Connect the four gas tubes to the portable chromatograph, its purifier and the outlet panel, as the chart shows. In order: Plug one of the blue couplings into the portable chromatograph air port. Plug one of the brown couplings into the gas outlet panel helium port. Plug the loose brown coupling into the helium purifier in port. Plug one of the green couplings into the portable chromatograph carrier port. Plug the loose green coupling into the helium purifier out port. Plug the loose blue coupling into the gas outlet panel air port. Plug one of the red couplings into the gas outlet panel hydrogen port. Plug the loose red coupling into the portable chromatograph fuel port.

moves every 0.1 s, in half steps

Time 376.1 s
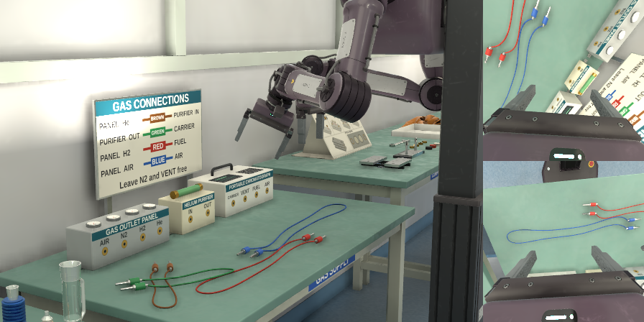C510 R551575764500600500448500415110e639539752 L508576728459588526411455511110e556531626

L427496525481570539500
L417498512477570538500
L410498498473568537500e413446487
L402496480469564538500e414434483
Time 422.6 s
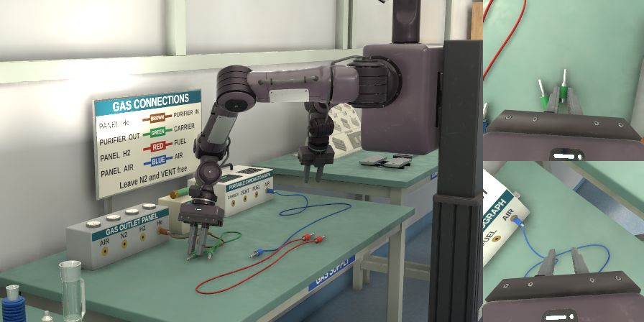C510 R558619827491591541598500521031e625528829 L468640687485591461407500536014e498529661

L502480498
L503460503500502500500
L510444519500510500500
L520436539498522500500
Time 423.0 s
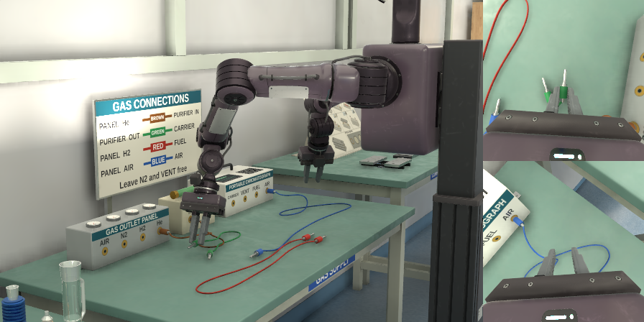C510 R558619827491591541598500521031e625528829 L470630690483591462409500541014e497525660

L532454569498538502500
L544482596500550502500e506484565
L550498605500556500500
L551498610500558500500
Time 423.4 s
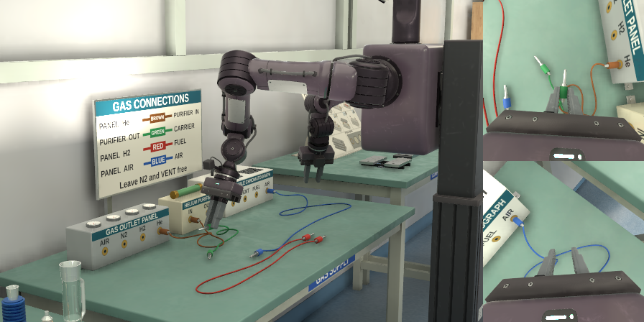C510 R558619827491591541598500521031e625528829 L479627711469591471431500572014e499520671

L551500610500558500500
L552500608500558500500
L554498608502558498500e524498569
L552498608502558500500e528494568
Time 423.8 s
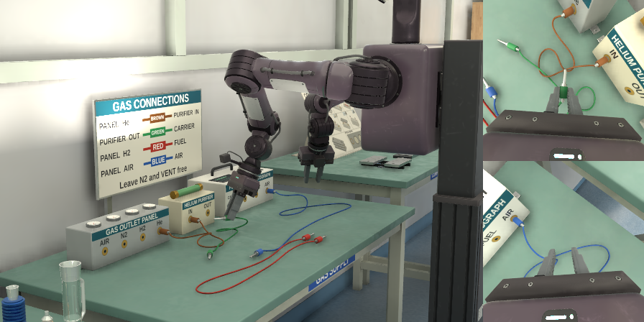C510 R558619827491591541598500521031e625528829 L491627736460591487469500595014e503520686

L552498608502558500500e530498566
L553500610502558500500e533500563
L556500609500558500500
L556498609500558500500
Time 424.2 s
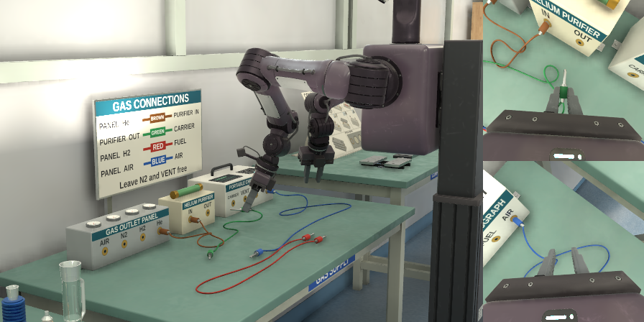C510 R559619827491591541598500521031e625528829 L503627760458590505513501599014e511519700

L554498608502556498500
L548502607502554498500
L523510597502546500500e525534534
L496518583502534500500e514552520
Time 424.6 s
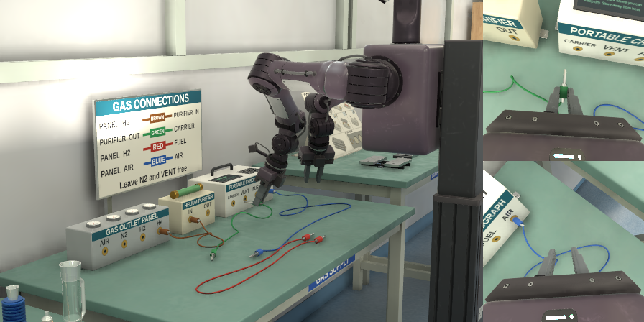C510 R559619827491591541598500521031e625528829 L511628783463591520548501588014e518523709

L476520554502518498500e508546510
L470516526502506500500e507534506
L482508508e502524500
hold
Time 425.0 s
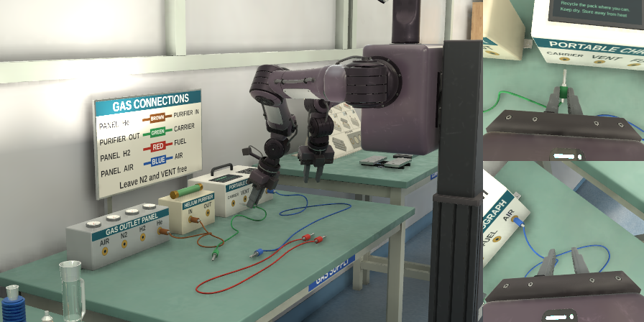C510 R558619827491591541598500521031e625528829 L507631789464591523553500585014e519530711

L499500496
hold
hold
L489498502
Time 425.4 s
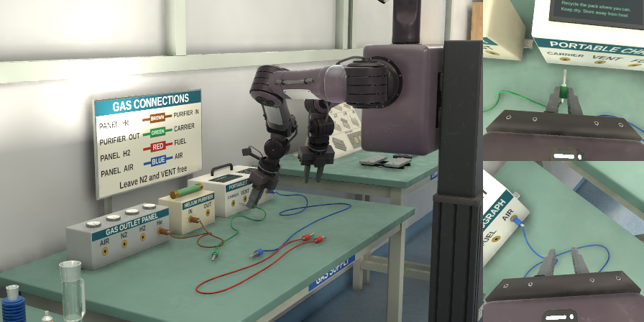C510 R558619827491591541598500521031e625528829 L506632789464590523553500585014e519530710

L480498506
L479498510
L481498510
L479498510e507520506
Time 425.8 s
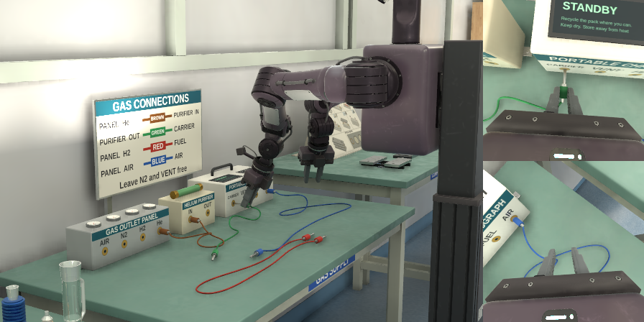C510 R558619827491591541598500521031e625528829 L501632792464590522553500585014e520531712

L480496508e505522503
L479496510
L479496510502500502500
L475494513
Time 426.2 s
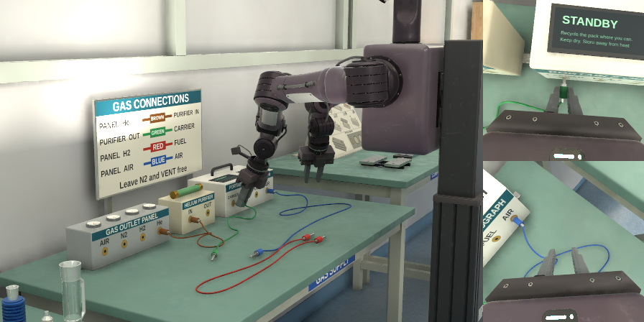C510 R559619827491591541598500521031e625528829 L498632794464591522553500585014e522534712

L477494513
L470494516e511518507
L465494519e511520507
hold
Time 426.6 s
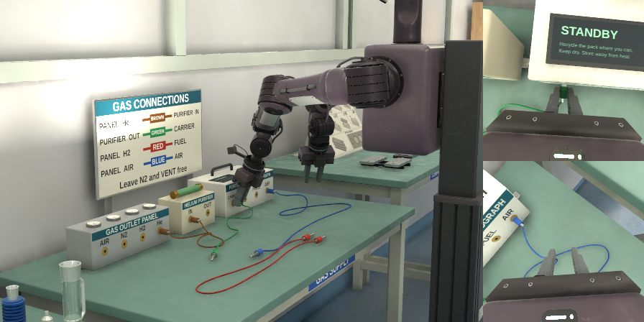C510 R559619827491591541598500521031e625528828 L495631796465591521553501585014e524537714

L481494510
hold
hold
L489496504
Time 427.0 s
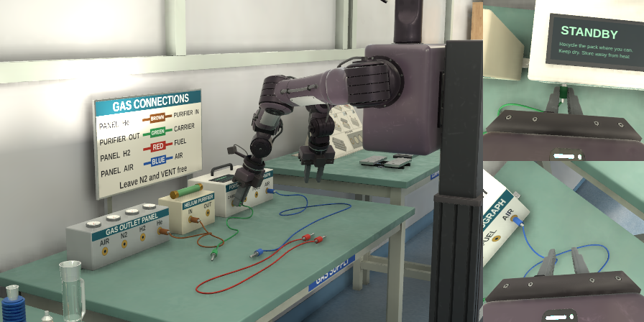C510 R559619826491591541598500521031e625528828 L495632796465591521553501585014e524537714

L498496500503500503517
hold
L500496500
hold
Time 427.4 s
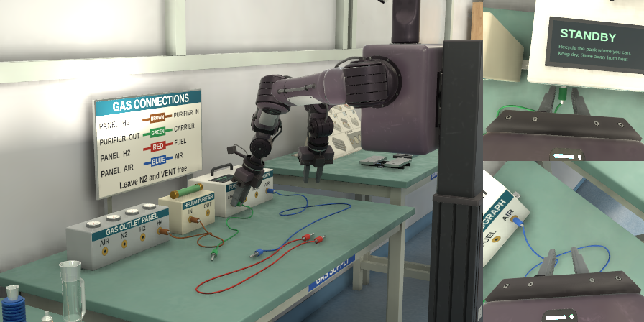C510 R558619827491591541598500521031e625528829 L495631796464591522553500585031e523537713

L506496493
L515484487
L525472479502498500500
L533462460502492500500
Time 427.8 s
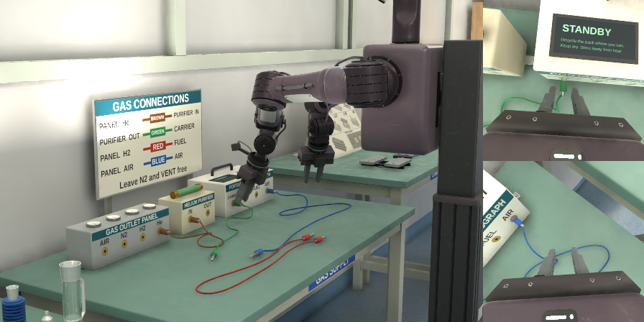C510 R558619827491591541598500521031e625528829 L499627793463590522552500586031e520534711

L534460440500482500500
L512472419500464500500
L489490403500446500500
L474500394498438500500e481508473
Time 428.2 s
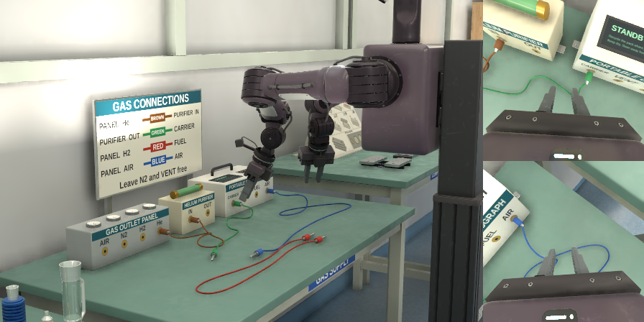C510 R559619827491591541598500521031e625528829 L501623778459590513529499596031e513531703

L473502392498436500500e482486478
L475500392500436500500e485468482
Re498502502 L475500392498434500500e489464485
Re496500499 L475500392498434500500e491464484
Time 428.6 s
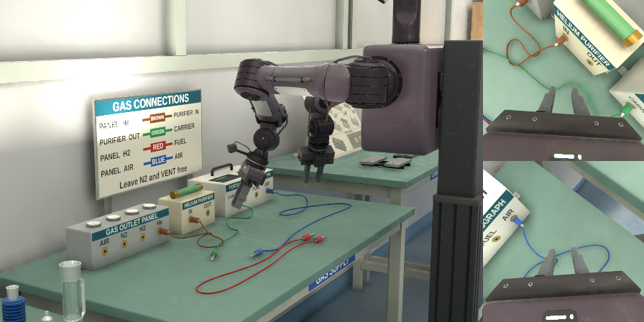C510 R559619827491591541598500521031e625528829 L494623752459591490475499597031e509526697

L475500392498434500500e490464479
L477500392498436500500e489466475
L477500392500436500500e484478464
L479500393500436500500e485478464
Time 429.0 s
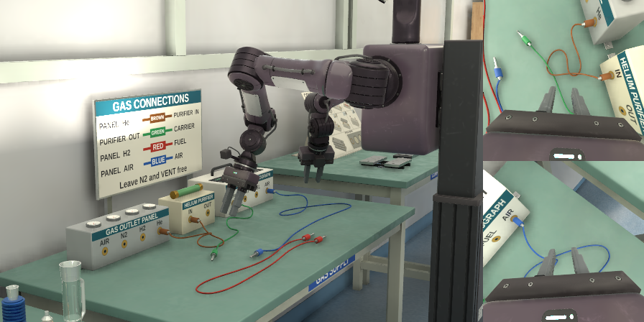C510 R558619827491591541598500521031e625528829 L488624729468591472433499574031e505518690

L480502395498436498500e489476467
L482504398500436498500e485488458
L482510398500438500500
L481518402500442500500
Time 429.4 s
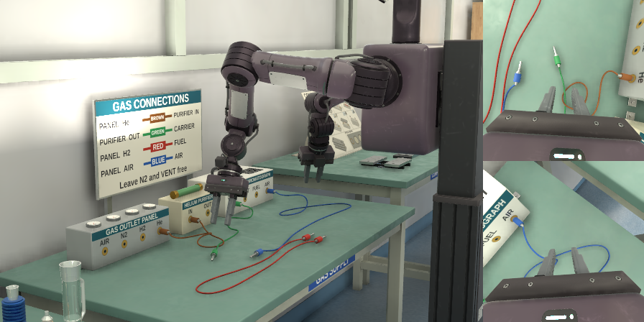C510 R558619827491591541598500521031e625527829 L484625707485591461406500535031e501515679

L483522410498446500500
L488518434498458500500
L495512458500472500500
L498504479500486500500
